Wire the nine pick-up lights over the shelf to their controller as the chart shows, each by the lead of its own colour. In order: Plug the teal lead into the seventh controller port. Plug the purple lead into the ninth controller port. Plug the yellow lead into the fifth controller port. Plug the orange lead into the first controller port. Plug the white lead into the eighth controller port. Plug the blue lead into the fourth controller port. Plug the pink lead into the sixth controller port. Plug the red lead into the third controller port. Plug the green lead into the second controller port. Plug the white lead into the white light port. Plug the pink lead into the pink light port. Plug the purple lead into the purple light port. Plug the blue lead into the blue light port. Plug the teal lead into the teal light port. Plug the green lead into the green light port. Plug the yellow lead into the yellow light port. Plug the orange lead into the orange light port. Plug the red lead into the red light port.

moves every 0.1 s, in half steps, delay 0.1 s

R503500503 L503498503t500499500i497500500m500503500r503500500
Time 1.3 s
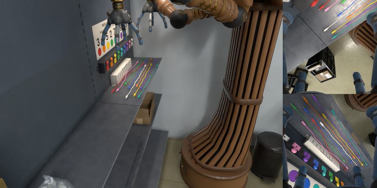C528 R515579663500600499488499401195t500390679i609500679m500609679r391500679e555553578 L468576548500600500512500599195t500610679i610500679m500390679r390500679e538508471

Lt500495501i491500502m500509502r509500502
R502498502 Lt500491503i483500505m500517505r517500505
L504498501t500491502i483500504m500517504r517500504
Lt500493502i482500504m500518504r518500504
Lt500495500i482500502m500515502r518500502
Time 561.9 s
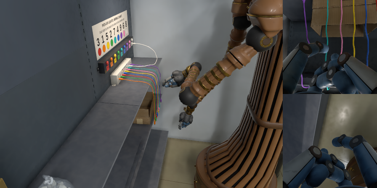C528 R581813651471595509568527432000t500528636i520501679m500475592r480500678e667667656 L539689626425561528520560422000t500471635i518500679m500527587r483500679e560648507

Rt500507486 L496570482528480490500e546540467
L496570482528480488500e548536468
L498570482529480487500e547534471
L498570482529480487500
Rt500507485 L498568482528480488500
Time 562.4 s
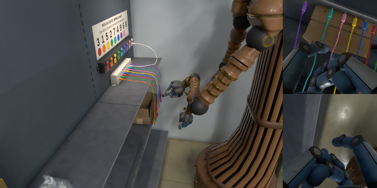C528 R581813651471595509568527432000t500528637i520501679m500475592r480500678e667667656 L538709621427561530541574447000t500471635i518500679m500527588r483500679e573659498

L498562482524482489500
L497556484523484492500e533518484
L498544488519488493500
L499530492513492495500
Rt500507486 L500514494
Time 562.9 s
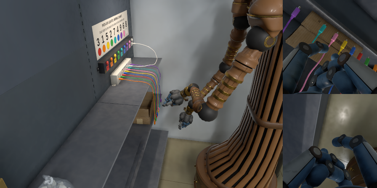C528 R581813651471595509568527432000t500528636i520501679m500475592r480500678e667667656 L536727618428562532556579474000t500471635i518500679m500527588r483500679e586666493

hold
L501498497
hold
Rt500507485
hold
L499498498
L498500501
hold
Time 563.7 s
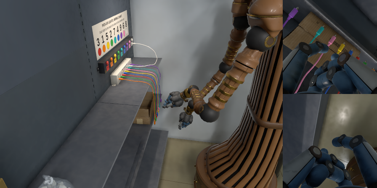C528 R581813651471595509568527432000t500528636i520501679m500475592r480500678e667667656 L536728617428562532556579475000t500471635i518500679m500527587r483500679e586666493

Rt500507486
hold
hold
L486508503501500502500
Rt500507485 L471518508499500504500
L464524513499500504500
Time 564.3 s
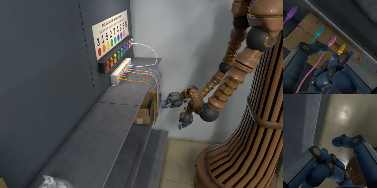C528 R581813651471595509568527432000t500528637i520501679m500475592r480500678e667667656 L534730618427561532555579475000t500471635i518500679m500527588r483500679e586666493

L464526513501500504500
L472520510
L483512506e486492514
Rt500507486 L492504501
hold
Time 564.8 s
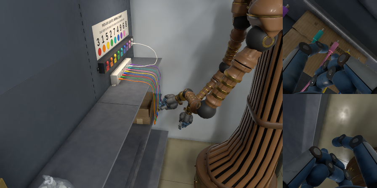C528 R581813651471595509568527432000t500528636i520501679m500475592r480500678e667667656 L526736622426559531554581475000t500471635i518500679m500527588r483500679e583665499

hold
hold
Rt500507485
Li491500497r510500497
hold
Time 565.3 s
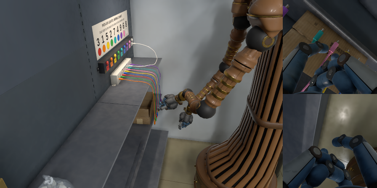C528 R581813651471595509568527432000t500528637i520501679m500475592r480500678e667667656 L526736622426559532554581475000t500471635i517500679m500527588r483500679e583664499

Li490500497r510500496
Li490500497r512499495
Rt500507486 Li490500496r513499493
Lt500494488i487500493r514499492
Li485500490r515499490
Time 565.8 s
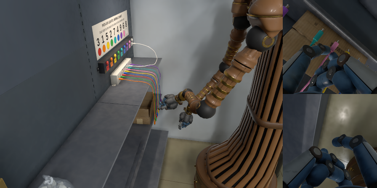C528 R581813651471595509568527432000t500528637i520501679m500475592r480500678e667667656 L526736622426559532554581475000t500471635i512500679m500527588r490500678e583664499

Lm500499513
Rt500507485 Lt500495487i485501491
hold
hold
hold
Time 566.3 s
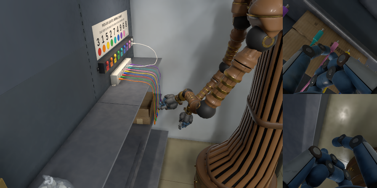C528 R581813651471595509568527432000t500528636i520501679m500475592r480500678e667667656 L526736622426559532554581475000t500471635i511500678m500527588r491500678e583664499

L518482491498500501500
Rt500507486 L533462486497502503500
L533440486490504508500
L526420489481506513500e480488497
L517410494474508518500e465480510
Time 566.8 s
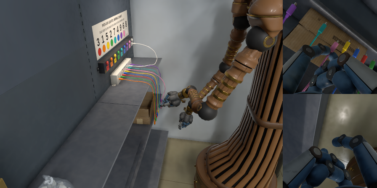C528 R581813651471595509568527432000t500528637i520501679m500475592r480500678e667667656 L532726619425558531550581469000t500471635i511500678m500527588r491500678e584665496

Rt500507485 L510408499471510519500e462478520
L509408501471510519500e462476524
L506406500469508521500e461474527
L506406500469508521500e458472530
L506406500471510521500e458468530
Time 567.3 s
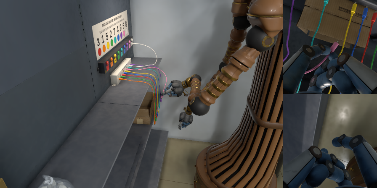C528 R581813651471595509568527432000t500528636i520501679m500475592r480500678e667667656 L534698619417550523529575441000t500471635i511500678m500527588r491500677e571657501

Rt500507486 L506408500471510519500e457464528
L504412501471512519500e456462531
L503418501470512517500e455460529
L501424504470512517500e457456528
L499428504469514515500e456454526
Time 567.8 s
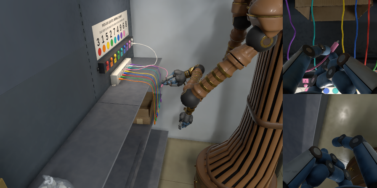C528 R581813651471595509568527432000t500528637i520501679m500475592r480500678e667667656 L535676619412542522510561422000t500471635i511500678m500527588r491500677e562649506

L498434505469516513500e457452522
L496440506471516513500e458452519
L494444508472518510500
Rt500507485 L494450508471518508500
Rt500507486 L493452509471518508500
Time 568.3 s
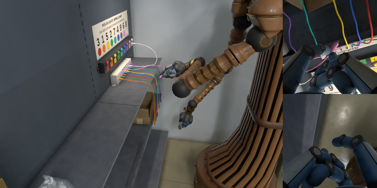C528 R581813651471595509568527432000t500528636i520501679m500476592r480500678e667667656 L534660622411538525489536407000t500471635i511500678m500527588r491500677e550636512

L491456510470518506500
L491456510470518506500
L493458509470520506500
Rt500507485 L493458509470520506500e467440508
L492456507470518506500e467436510
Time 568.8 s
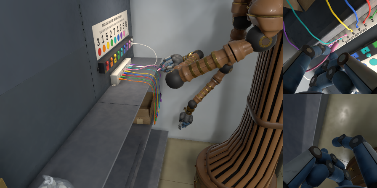C528 R581813651471595509568527432000t500528637i520501679m500475592r480500678e667667656 L531648625413540530470507405000t500471635i511500678m500527588r491500677e541622515

L493456509470518506500
L493458509470520506500
L491458510470520506500
Rt500507486 L491456510470520506500
L493454509470518506500
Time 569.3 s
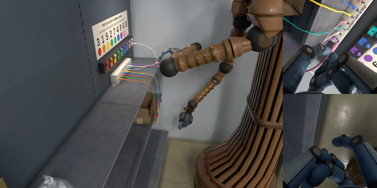C528 R581813651471595509568527432000t500528636i520501679m500475592r480500678e667667656 L529637629416543534454477414000t500471635i511500678m500527588r491500677e533605517

L493456509470518506500
L491458510470520504500
L491456510470520504500e484432503
L491456510472518506500e487434505
Rt500506485 L493456509472518506500e489434504
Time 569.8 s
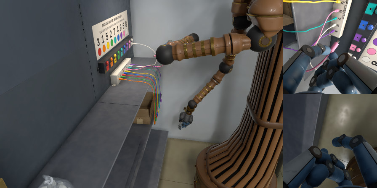C528 R581813651471595509568527432000t500528637i520501679m500475592r480500678e667667655 L526625632420548536442451435000t500471635i511500678m500527588r491500677e528588519

L493456509470520506500e490434501
L489456512470520504500
Rt500507486 L486458520472520504500
L474464535474524499500
L462472549476526494500
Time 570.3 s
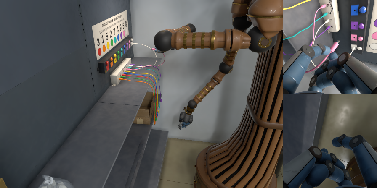C528 R581813652471595509568527432000t500527636i520501679m500475592r480500678e668667656 L523614638424554536435433464000t500471635i511500678m500527588r491500677e526570521

L448484563481524490500
L441496574488522485500
L438504577493520481500
L438510577497518480500e509508531
L435512574500516481500e512510538
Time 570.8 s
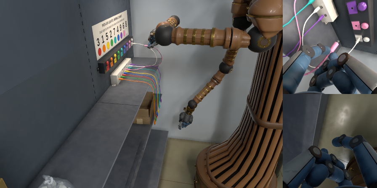C528 R581813652471595509568527432000t500528636i520501679m500475592r480500678e668667656 L508613658440569541421439488000t500471635i511500678m500527588r491500677e528564526

L431512569501514485500e516516545
L429512551502510489500e515518541
Rt500507486 L429508532502506495500e513516531
L440506517504502499500e510512522
L458504507
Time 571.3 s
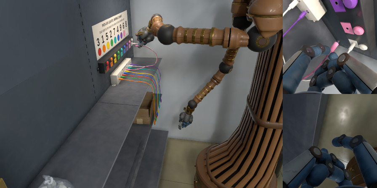C528 R581813652471595509568527432000t500528636i520501679m500475592r480500678e668667656 L489617674453576545414449497000t500471635i511500678m500527588r491500677e532566537

Rt500507485 L478502499
L494500496
hold
hold
hold
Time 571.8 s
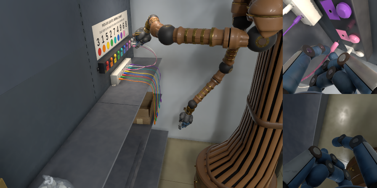C528 R581813651471595509568527432000t500528636i520501679m500475592r480500678e668667656 L485617675453575546414448496000t500471635i511500678m500527588r491500677e533567539

Rt500507486
L499498498
L496496499501498502500
L494496500501496504500
L492498501
L494498500503498503500
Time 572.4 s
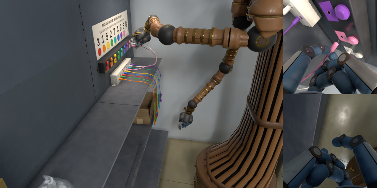C528 R581813651471595509568527432000t500528637i520501679m500475592r480500678e668667656 L483617676451574546415447494000t500471635i511500678m500527588r491500677e533567540

L496496499503498503500
L495498498501498502500
Rt500507485 L497498497
Rt500507486 L499498498
L498498501
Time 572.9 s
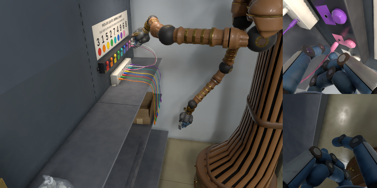C528 R581813651471595509568527432000t500528636i520501679m500475592r480500678e668667656 L481617676449573546416446493000t500471635i511500678m500527588r491500677e534567540

L496498499
L495496498
Rt500507485 L494496496
L492496496
L493496498
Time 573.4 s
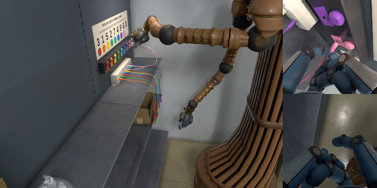C528 R581813651471595509568527432000t500528637i520501679m500475592r480500678e668667656 L480617677449573546416446493000t500471635i511499678m500527588r491499677e534567541

hold
hold
Rt500507486
hold
L494498496
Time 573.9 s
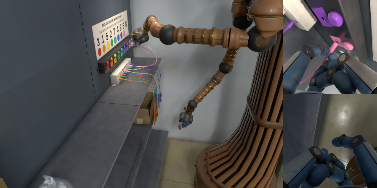C528 R581813651471595509568527432000t500528637i520501679m500475592r480500678e668667656 L480617677449573546416446493000t500471635i511498678m500527588r491498677e534567542

L488498496
L484496497
L483496500
L483496500
L480498497r510508494
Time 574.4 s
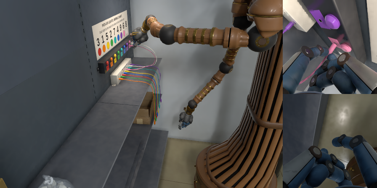C528 R581813651471595509568527432000t500528637i520501679m500475592r480500678e668667656 L478616677450573546416446493000t500471635i511494678m500527588r491495677e535567542

Rt500507485 L483498495r514511491
Rt500507486 L488498496
L492500496t500495489i487506493r515511491
L499502496r515510491
L504502494m500499513
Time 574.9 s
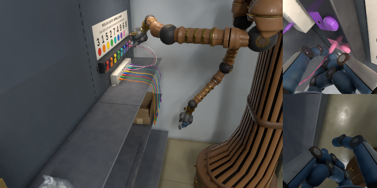C528 R581813651471595509568527432000t500528637i520501679m500475592r480500678e667667656 L477616677450573546416446493000t500471635i511495678m500527588r491497677e535567543

Rt500507485 L508502493
L509502495
hold
L502498495
hold
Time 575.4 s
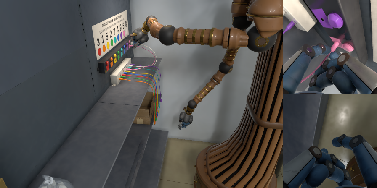C528 R580813651471595509568527432000t500528636i520501679m500475592r480500678e667667656 L479617677449573546416446493000t500472635i512501679m500527588r491502677e534568542

Rt500507486 Li487499493r515503491
Li507500501r493500501
Lt500494488
Lt500494487i507499501r493500501
Lt500495486i505500500r493500500
Li501499499r497499500
